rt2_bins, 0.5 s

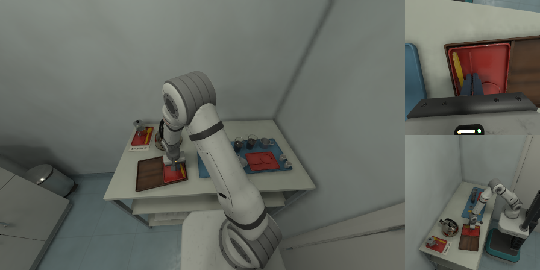R 421 271 864, -1 0 -100, -19 98 0, 3. Base. Camera 4 146 1571, 69 -4 -72, -6 -100 0

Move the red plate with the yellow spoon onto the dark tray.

0 128 128 125 128 128 128 255 128 128 128
